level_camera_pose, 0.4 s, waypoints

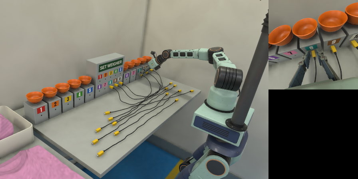R 133 631 1673, -57 72 39, 58 1 82, 28. Camera 1518, 5 42 90, 99 -11 0
R533658668443572539558501582028

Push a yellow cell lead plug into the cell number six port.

R543650665448572546567501575028
